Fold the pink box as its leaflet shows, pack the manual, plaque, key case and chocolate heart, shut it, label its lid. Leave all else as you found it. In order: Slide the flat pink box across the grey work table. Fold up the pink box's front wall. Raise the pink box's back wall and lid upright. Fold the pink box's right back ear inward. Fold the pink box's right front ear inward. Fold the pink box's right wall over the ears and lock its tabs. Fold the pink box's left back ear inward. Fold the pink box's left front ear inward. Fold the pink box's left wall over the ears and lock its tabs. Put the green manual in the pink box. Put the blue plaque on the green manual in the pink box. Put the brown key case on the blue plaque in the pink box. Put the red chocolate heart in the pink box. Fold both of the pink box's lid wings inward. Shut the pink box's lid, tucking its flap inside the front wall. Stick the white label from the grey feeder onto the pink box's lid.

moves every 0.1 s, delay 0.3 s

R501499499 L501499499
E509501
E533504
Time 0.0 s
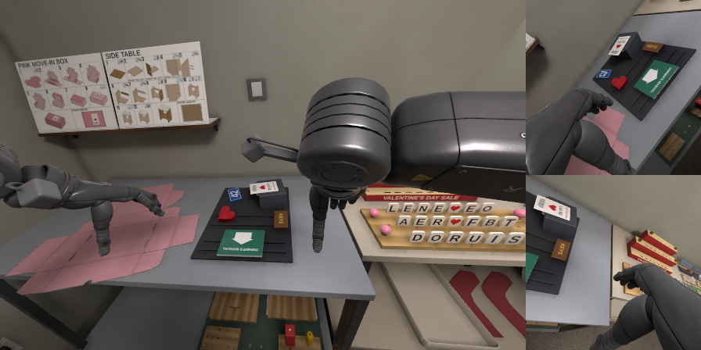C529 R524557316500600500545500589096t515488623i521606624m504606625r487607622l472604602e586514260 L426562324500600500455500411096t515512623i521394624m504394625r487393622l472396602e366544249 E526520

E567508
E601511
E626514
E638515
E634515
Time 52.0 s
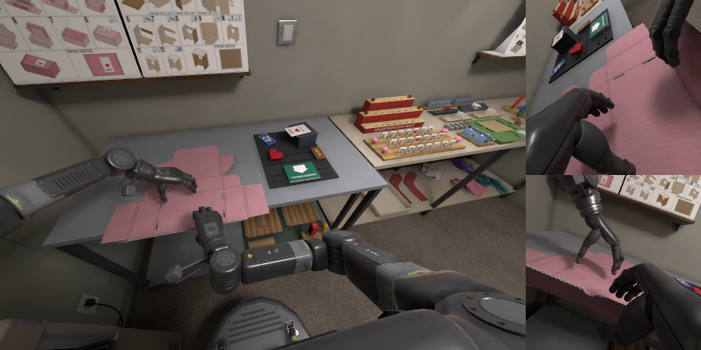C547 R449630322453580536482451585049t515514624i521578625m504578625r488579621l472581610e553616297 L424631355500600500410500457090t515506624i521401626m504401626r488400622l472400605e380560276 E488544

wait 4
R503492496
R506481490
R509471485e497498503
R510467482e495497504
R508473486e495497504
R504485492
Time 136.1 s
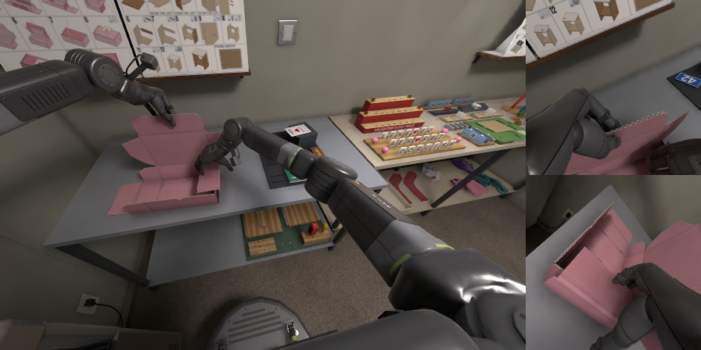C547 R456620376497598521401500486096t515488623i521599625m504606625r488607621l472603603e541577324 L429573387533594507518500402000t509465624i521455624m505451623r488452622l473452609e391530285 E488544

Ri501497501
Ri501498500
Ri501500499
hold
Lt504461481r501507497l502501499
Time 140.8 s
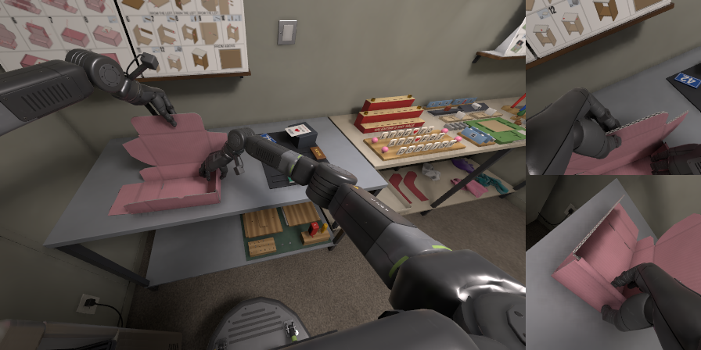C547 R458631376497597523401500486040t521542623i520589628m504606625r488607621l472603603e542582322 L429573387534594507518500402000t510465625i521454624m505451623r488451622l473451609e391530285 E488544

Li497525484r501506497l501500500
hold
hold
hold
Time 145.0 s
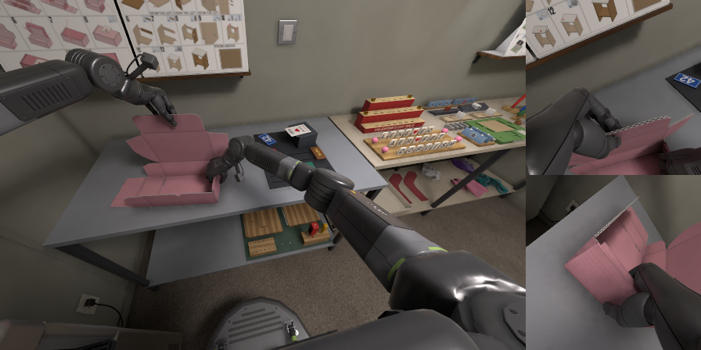C547 R457636376496597525401500485004t519545623i521564627m504564627r487562622l472564610e543584321 L429572387534594507517501402000t509465624i521455624m505451623r487449622l475448609e391530285 E488544

R506502499516501502500e521507498
R506503499517501502500
R505503499517500503500
R506503500516500502500
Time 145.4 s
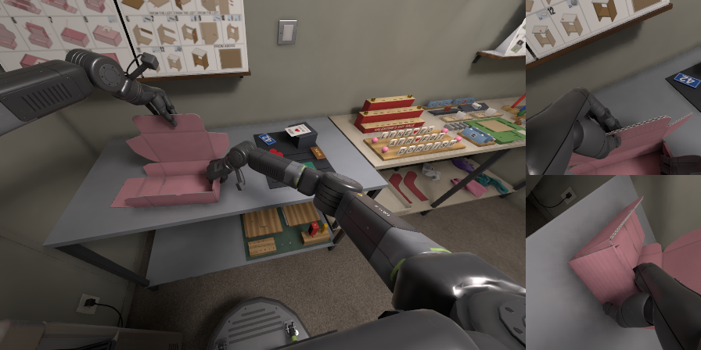C547 R457636376494591541401500485004t519545623i522564627m504564627r487562622l472563610e548587321 L429573387534594507517501402000t509465624i521455624m505451623r487449622l475449609e391530285 E488544

R506504500512500501500
Lt507461481i497524486l499502499
hold
hold
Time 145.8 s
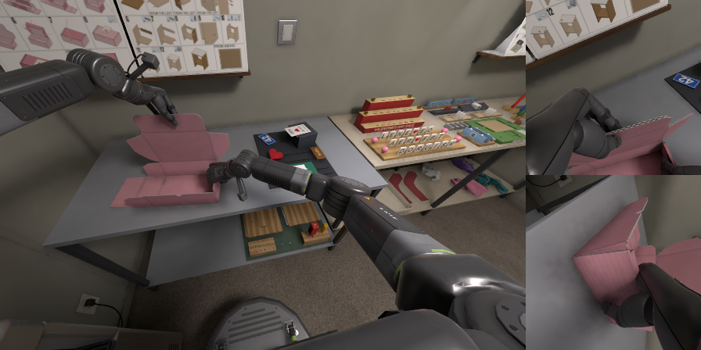C547 R457635376491581558401499485004t523544624i522564627m504563627r487561622l472563610e554590319 L430572387534594507517501402000t510465624i521455624m505451623r488449622l475449609e391530286 E488544

R505505502498500498500 L496501498
R505504503492500497500 L496499498
R505503503494501498500 L496498498
R505504502498501499500
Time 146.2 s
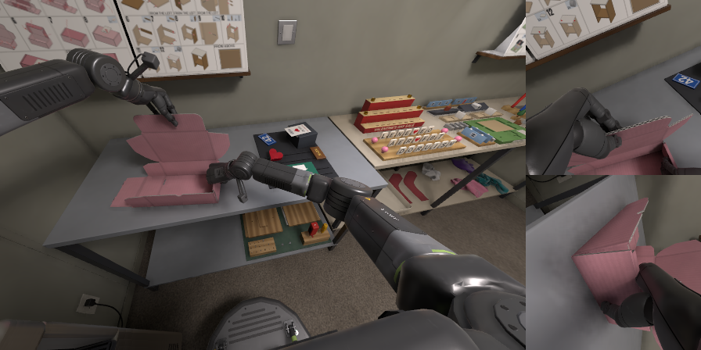C547 R457635376490581558401499485004t523544624i522563627m504563627r487561622l472563610e554589320 L430572388534594506517501401000t510465625i521455624m505451623r488450622l475449609e391530286 E488544

R506504500 L499497498
hold
hold
R504503500 L500498499
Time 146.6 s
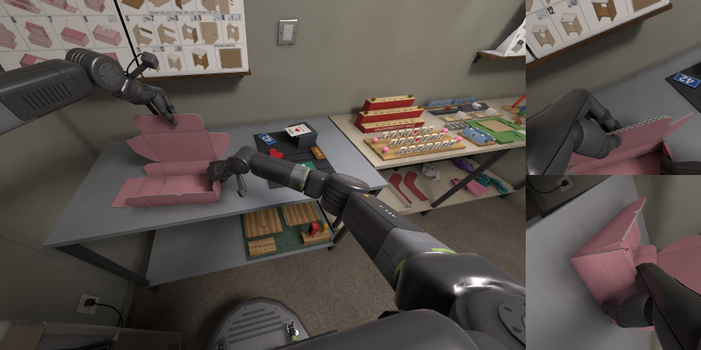C547 R457635376492586550401500485004t522544624i521563627m504562626r487560621l472562610e552587321 L430572387534594506517500402000t510465625i521455624m505451623r488450622l474449609e391530285 E488544

R502501500 L501498499
hold
hold
hold
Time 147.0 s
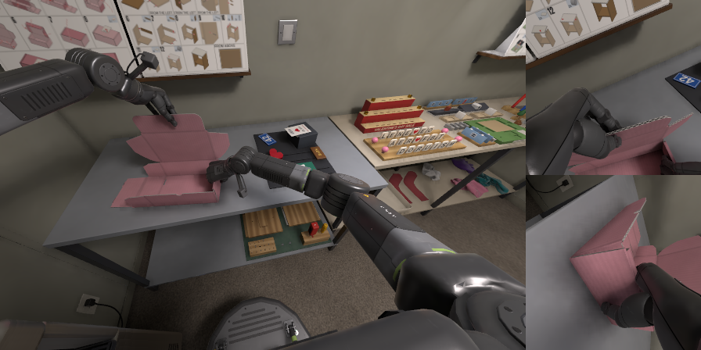C547 R457635376492586551401500485004t522544624i521563627m504562626r487560621l472562610e552587321 L430572387534594506518500402000t510465625i521455624m505451623r488450622l474449609e391530285 E488544

B501497503
B502489513
B505477528
R505501500 B508465542
B511454554
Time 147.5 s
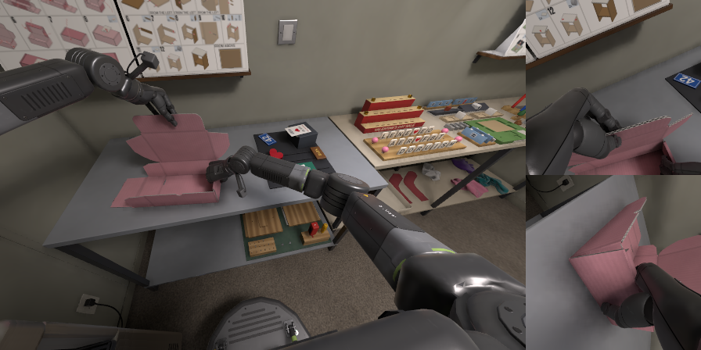C547 R457635376492586551401500485004t522543624i521562627m504562626r487560621l472562610e553587321 L430572387534594506518500402000t510465625i521455624m505451623r488450622l474449609e392530285 E488544

B514446564
B516441571
B517438576
B517437577
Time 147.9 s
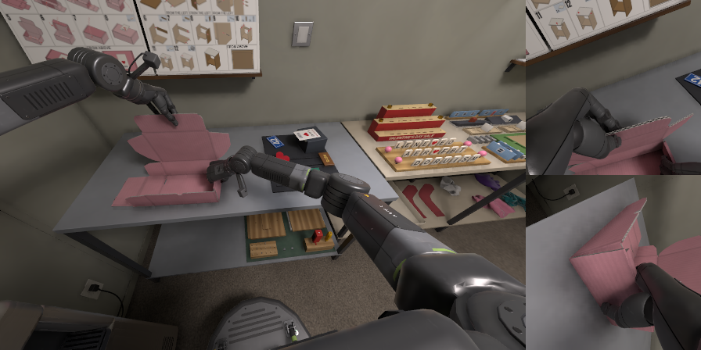C547 R458635377492586551401500485004t522543624i521562627m504561626r487560621l472562610e554587324 L431572388534594506518500402000t509465625i521455624m505451623r488449622l474448609e394530285 E488544

B516440573
B515445567
B513452559
Lm500502499r502509496l501502499 B510459549
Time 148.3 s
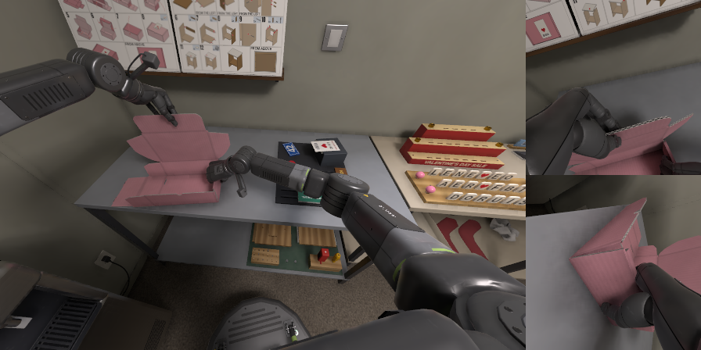C547 R457635377492586551401500485004t522543624i521562627m504561626r487560621l472562610e552587321 L430572388534594506518500402000t509465625i521455624m505451623r488449622l474448609e391530286 E488544

B507470536
B504482521
Lr501507496l499502499
hold
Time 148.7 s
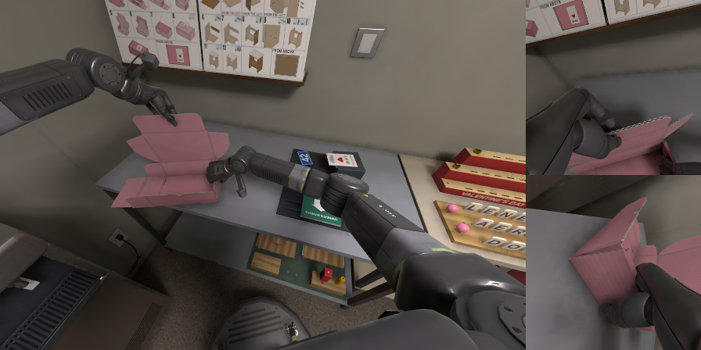C547 R457635376492586551401500485004t522543624i521562627m504561626r487560621l472562610e551587321 L430572387534594506518500402000t510465625i521455624m505451623r488449622l475448609e391530284 E488544

hold
hold
Li498523486r500506497l500502499
hold
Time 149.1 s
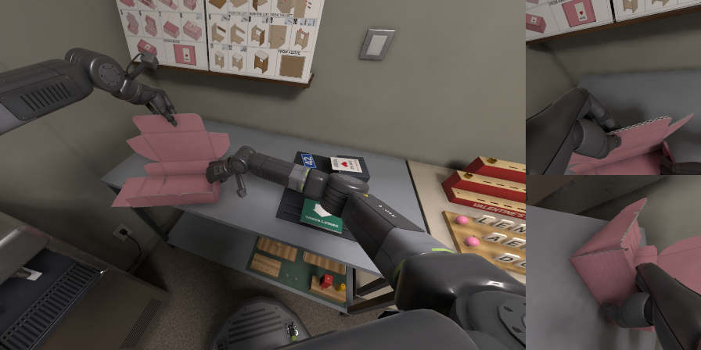C547 R457635376492586551401500485004t522543624i521562627m504561626r487560621l472562610e552587320 L430572387534594506518500402000t510465625i521455624m505451623r489449622l474448609e391530285 E488544

hold
Lm500503499r501507496
hold
hold
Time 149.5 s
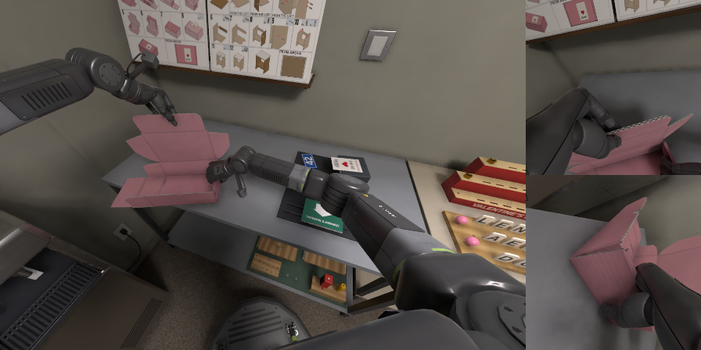C547 R457635376492586551401500485004t522543624i521562627m504561626r487560621l472562610e552587320 L430572387534594506518500402000t510465625i520455624m505451623r488449622l474448609e391530285 E488544

R501499499500500500500 L501499499
Le499511503
Le497521504
L501499499500500500500e498527504
Le499526504
Le501525505
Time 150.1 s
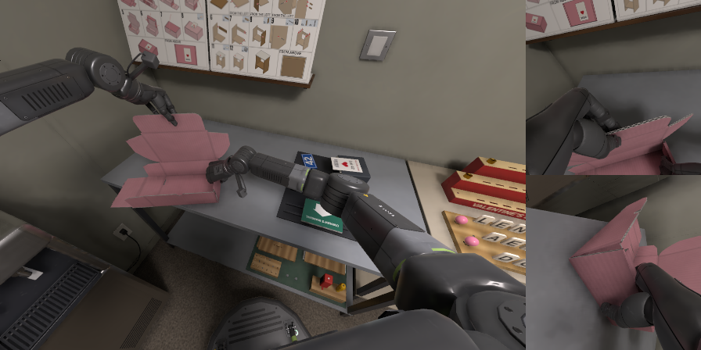C547 R457635376492586551401501484004t522543624i521562627m504561626r487559621l472562610e552587321 L430572387534594506518500402000t509465624i520455624m505451623r488449621l474448609e391534286 E488544

Le503527506
Le504524506
Le505523505
Li498523487m500503498r501506497l501501500e507524506
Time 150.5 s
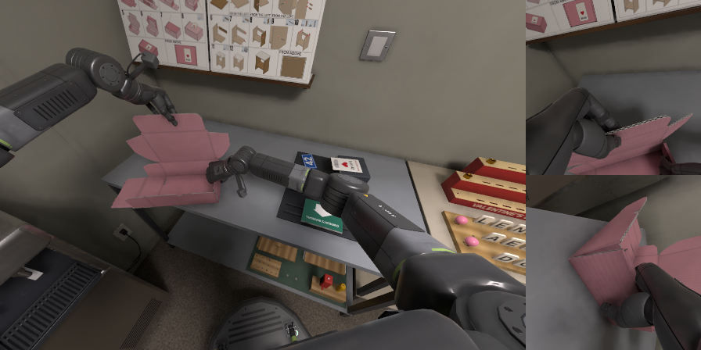C547 R457635376492586551401501484004t522543624i521562627m504561626r487559621l472562610e552587321 L430572387534594506518500402000t509465624i520455624m505451623r488449621l474448609e390544288 E488544

Le510525508
Le511524507
Le512523507
Le514523508
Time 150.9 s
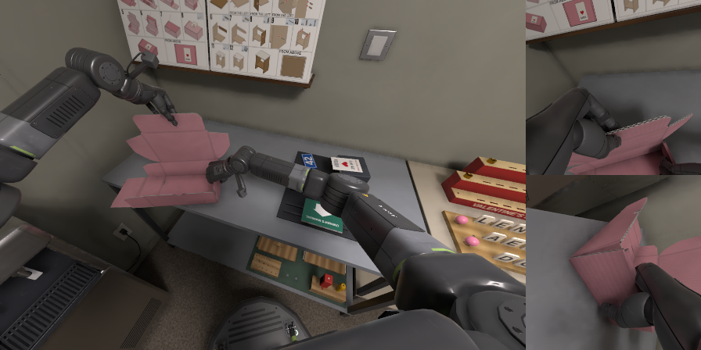C547 R457635376492586551401501484004t522543624i521562627m504561626r487559621l472562610e552587320 L430572387534594506518500402000t509465624i520455624m504451623r488449621l475448609e393553290 E488544

L501499499e512518506
Le507508503
Lt508461481m500504498r501506498l499501499
hold
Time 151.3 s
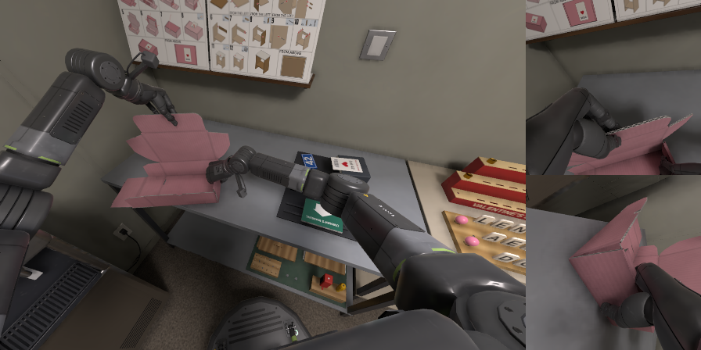C547 R457635376492586551401501484004t522543624i521562627m504561626r487559621l472562610e552587321 L430572387534594506518500402000t509465625i520455624m504451623r488449621l475448609e397562292 E488544

hold
R508499499 L507499498
R515499498500499501500 L514499496500499501500
R526499497 L524499494500498501500
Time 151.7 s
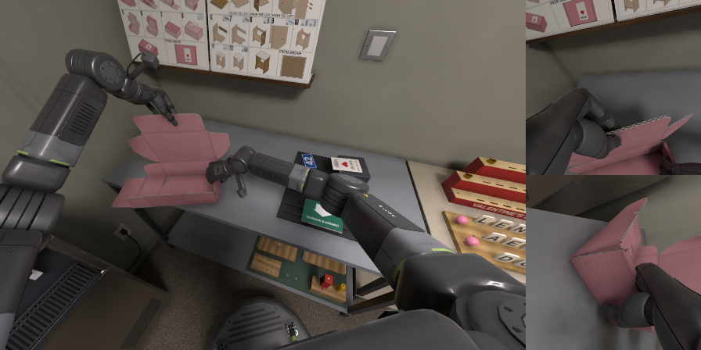C547 R457635376492586551401501484004t522543624i521562627m504561626r487559621l472562610e552587321 L430572387534594506518500402000t510465625i520455624m504451623r488449622l474448608e398563292 E488544

R533499497500498500500 L531499493500498500500
R537499496500498500500 L535499493500498500500
R536499496500498500500 L534499493500497500500
R536499496500498501500 L534499493500497500500
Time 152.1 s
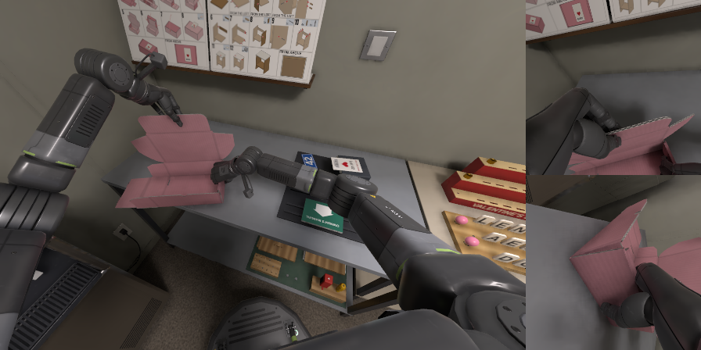C547 R463635375491586551402500483004t522543624i521562627m504561626r487559621l472562610e557588320 L436572386533594507519500402000t509465625i520455624m504451623r488449622l474448608e399563293 E488544

R536499496500498500500 L533499492500497500500
R536499496499497500500 L534499492500497500500
R535500496 L533499492
R535500496500498501500 L534499493500497500500
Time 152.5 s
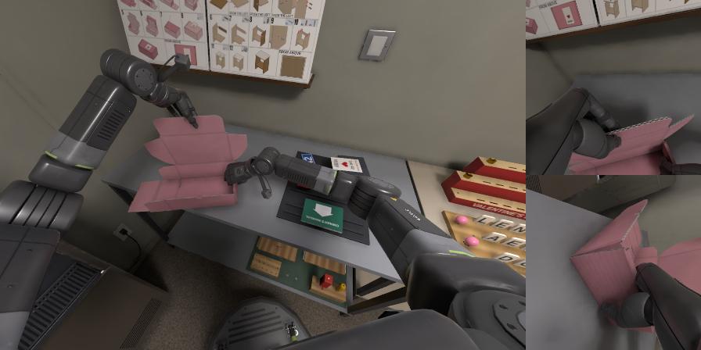C547 R479635373489585551402501479004t522543624i521562627m504561626r487559620l472562610e573588317 L451572383534594509523501403000t509465625i520455624m504451623r488449622l474447608e404565296 E488544

R535499496500498501500 L533499492
R535499496500497500500 L533499492500497500500
R534499496 L532499492500497500500e516496508
R528499496500498500500 L526499494m501504497l500501500
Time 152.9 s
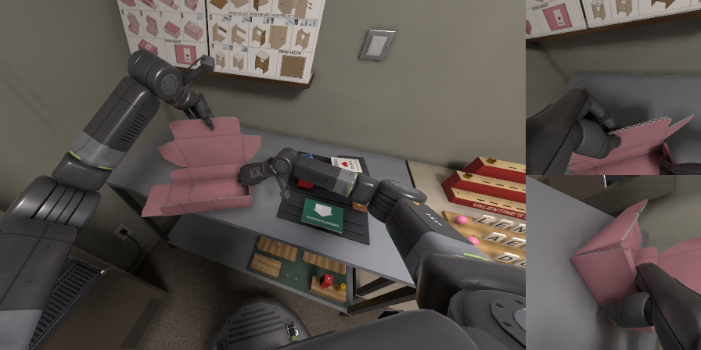C547 R492635372487586550403500475004t522543624i521562627m504561626r487559620l472562610e585587313 L464572380533594510527501404000t509465625i520455624m504451623r488449622l474447608e410566299 E488544

R521499497 L519499495501499501500
R511499498 L508499499506502502500
L501500503512505503500
L495500506516507504500
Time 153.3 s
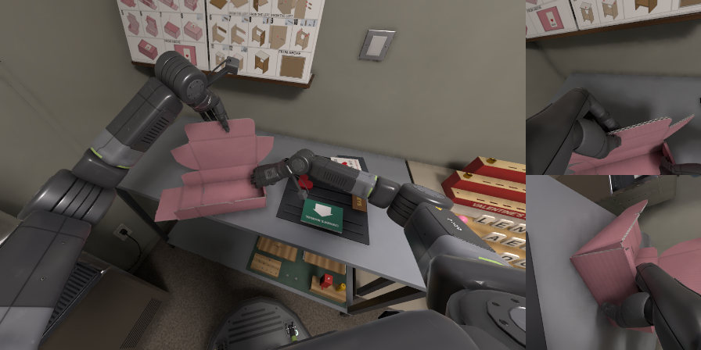C547 R503635370486586550404500472004t522543624i521562627m504561626r487559620l472562610e593586309 L475572378532594511529501404000t510465625i520455624m505451623r488449622l474447609e414565301 E488544

L495501506517507505500
L495502504518505505500
L496504501519503505500i498526485m500504498l498500500
L496505499519501505500
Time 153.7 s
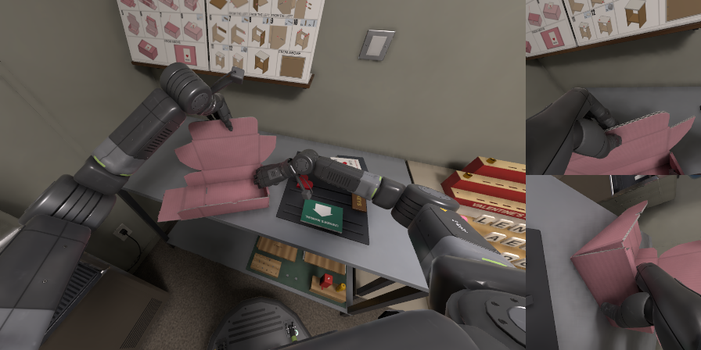C547 R504635371486586550404500472004t522543624i521562627m504561626r487559620l472562610e594585309 L475572381530592526522520404000t511464625i521453625m505451623r489450622l474448609e411568299 E488544

L497506497519500505500
L497509497519500505500
L497512497519500505500e491523486
Re501497501 L496516497519500505500t505463481i498528483l500501500e492525484
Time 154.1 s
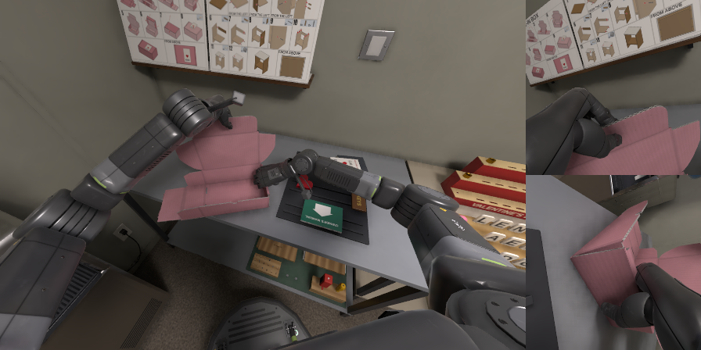C547 R504635371486586550404500472004t522543624i521562627m504561626r487559620l472562610e593586309 L475572382526584548518545412000t511463624i520452625m505450623r489451622l473448609e407575295 E488544

L495520497519499505500e494528482
L495525499519499505500e497532480
L494530501518499504500t508462480i498522489m500507497r500505497e501534480
L493531504518499504500e504534480
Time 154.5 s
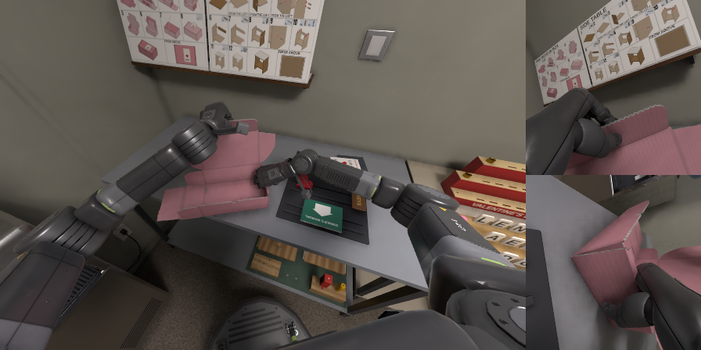C547 R504635371486586549404500472004t522543624i521562627m504561626r487559621l472562610e593585310 L475574382522570568514567427000t512462624i521451625m505449624r489450622l473448609e404584290 E488544

L493527506517499504500
L494521504510499503500
L494514501
L495502496494499499500m499508496r501507497l500501500
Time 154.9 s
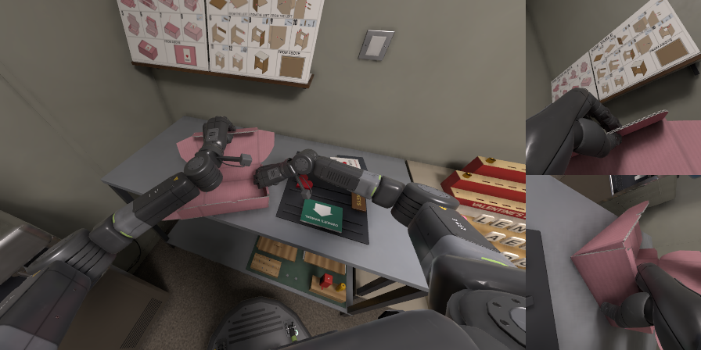C547 R504635371486586549404500472004t522543624i521562627m504561626r487559621l472562610e593585310 L475580383519553583511582445000t512462624i521451625m505448624r488447622l473448609e405593285 E488544

L496493492487499498500
L496488489484499497500
L497487490483499497500
L498489491483499497500
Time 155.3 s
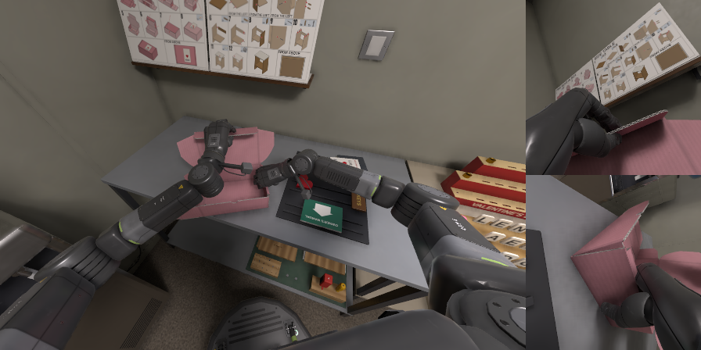C547 R504635371486586549404500472004t522543624i521562627m504561626r487559620l472562610e593585310 L475580382519551584511584446000t512462624i521451625m504448624r488447622l473448609e406595283 E488544

L498490493484500498500e497478512
L498494494489500499500e497485507
Lt508462479r500504498l500501500e498492503
L498499498
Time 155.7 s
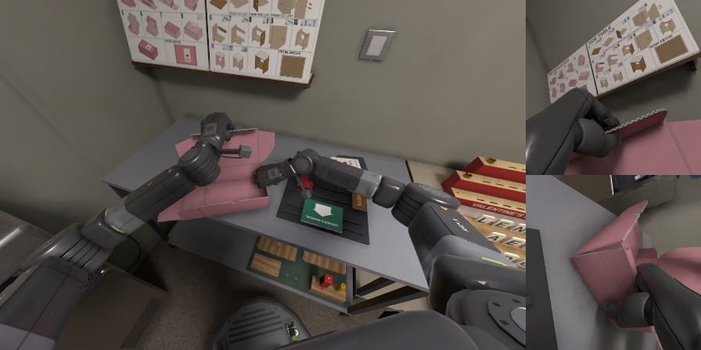C547 R504635371486586550404500472004t522543624i521562627m504561626r487559620l472562610e594585310 L476576378521567571514570430000t512462624i521451625m503449624r488448622l473448609e404588288 E488544

hold
hold
Ll500502499
Rt499508497i500495498m500498499r500497499 L497500499500499500500t504479492i499511495m501503498r500502499l500501500
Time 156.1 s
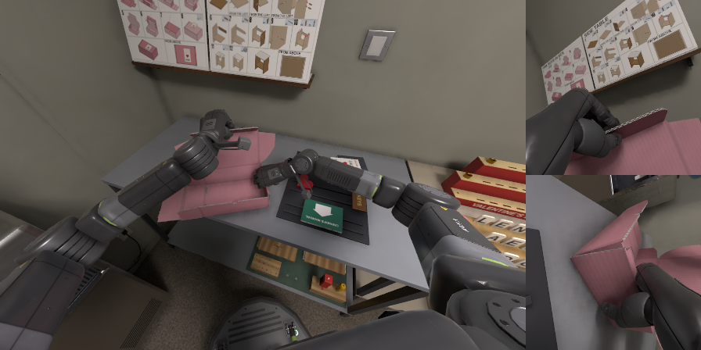C547 R504635371486586550404500472004t522543624i521562627m504561626r487559621l472562610e594585309 L476575377521570568514567427000t512462624i521451625m503449624r487448622l472449609e404586288 E488544

Rt500499500i500499500m500499500r500499500 Lt500499500i500499500m500501500r501500500l500499500
Ri500501500m500501500r500501500l500501500 Lt500501500m500499500r500499500
Rt500498500i500502500m500502500r500502500l500502500 Lt500501500i500498500m499498500r500498500l499498500
Rt500498500i500502500m500503500r500502500l500503500 Lt500501499i500498500m500497499r500497500l500497500
Rt500497500i500503500m500503500r500503500l500504500 Lt500502499i500498500m500497500r500497500l500496500
Rt497489500i500506499m500508499r500509500l500508500 Lt501507500i500487501m500491501r500492499l500489500
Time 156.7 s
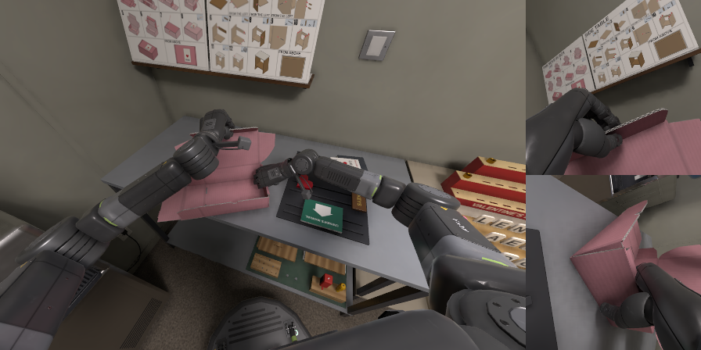C547 R504635371486586550404500472007t523541624i521564627m504562626r487560621l472563610e594585309 L476575378521570569514567427001t512465625i521449626m503448624r487447622l473448609e404586288 E488544

Rt494481500i499511498m500511499r501511500l501510500 Lt502512500i500481499m500486501r500490499l500489500
Rt492475499i499516497m500515499r501517501l500513500 Lt502516500i499480499m500483501r500486500l500485500
Rt495477499i499520497m500516500r501514501l500517499 Lt502517500i500482499m501482501r500484501l500483500
Rt497482500i499523497m500517500r500517501l500515499 L500499499t501511500i500489500l500486500
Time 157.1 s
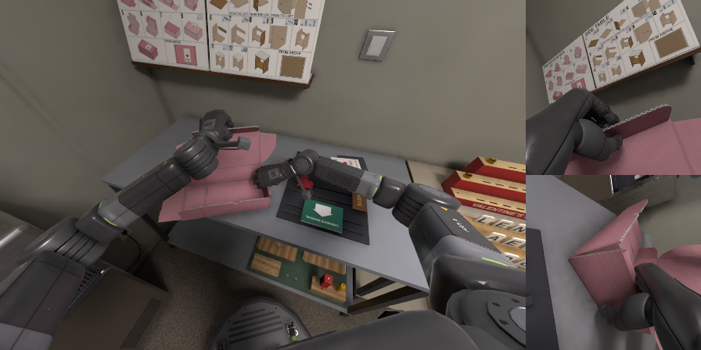C547 R504635371486586550404500472020t522534624i521570626m504568626r487566621l472569610e594585309 L475576378521570568515567427012t512468624i521442626m503442624r487442621l472441609e404586288 E488544

Rt499484500i500521497m500518500r500519500l501514497 Lt501505500r500489500l500489500
Ri500519498m500512500 Lm500497500
Ri501501502m500507500r500507499l500505498
Ri501492503m500503499r500500499l500501500 Lr500499500
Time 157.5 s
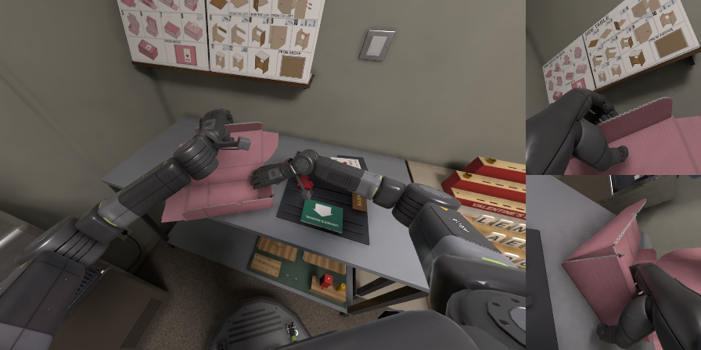C547 R504635371486586550404500472068t515508624i520594623m504588626r488586622l472589609e594585309 L475576378521570568515567427049t514485624i521421625m504422625r487425622l472422609e404586288 E488544

Ri501488503
Rl500501500
Ri500496501m500497500
Ri500497501m500496501 L499495495
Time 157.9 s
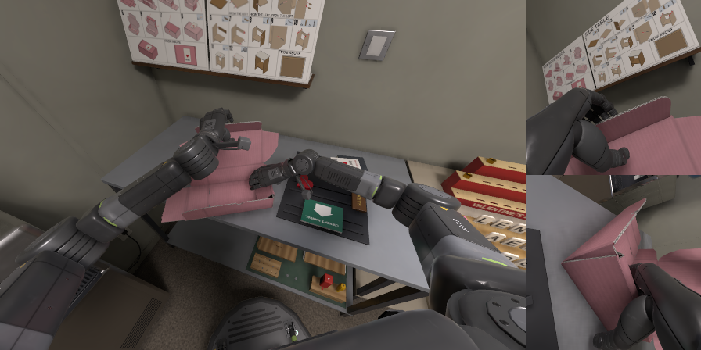C547 R504635371486586550404500472084t515500624i521599624m504599625r488596621l473595607e594585309 L475576378521570568515567427050t515486624i521420625m504420625r487420622l472418610e404586288 E488544

L498488487
R499498499m500498500 L496481481
R497497499i500498500 L495479478
R496491497499501500500 L489483477498501500500e484490495
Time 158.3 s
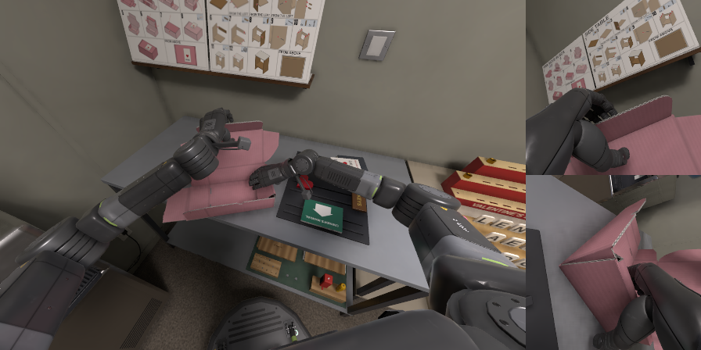C547 R504635371486586550404500472081t515499624i521594625m504596625r488595621l473596607e594585309 L475575377521570568514567427050t515486624i521420625m504420625r487420622l472418610e404586288 E488544

R496480495498502500500i500499500 L478489475496502500500e474488487
R497467492497505500500 L465497474493504501500
R498457490496506500500 L456506474490505501500
R497457488494509501500i500501500 L451511475489506501500
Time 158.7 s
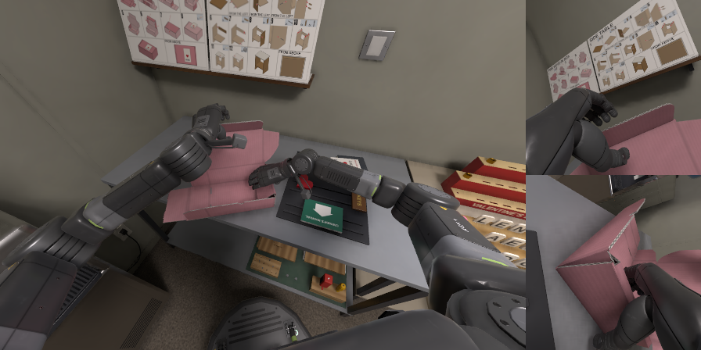C547 R503633370486586549404500473079t515499624i521593625m504595625r488595621l473596607e594584310 L472568368522571567514566426050t515486624i521420625m504420625r487420622l472418610e397582286 E488544

R494463490492512501500 L450513477489506501500
R489475492490514501500 L449513477489506501500e460479452
R486487495489516501500 L450513477488506502500
R484496496488516502500 L450515479488507502500
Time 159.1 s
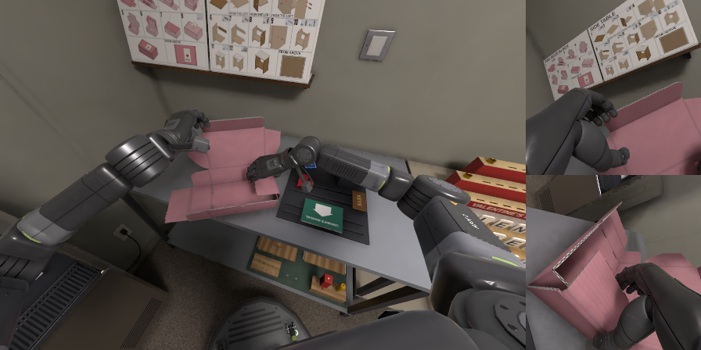C547 R502618366490589545402498483080t515499624i521593626m504595625r488595621l473596607e596578312 L455571359524579556508556418050t515486624i521420625m504420625r487420622l472418610e381578271 E488544

R483499496488517502500 L451517482489509503500
R483499497488517502500 L457520488490511505500
R483500497489517501500 L467522497492514507500
R484500497489517501500t502500501 L476524505494516508500
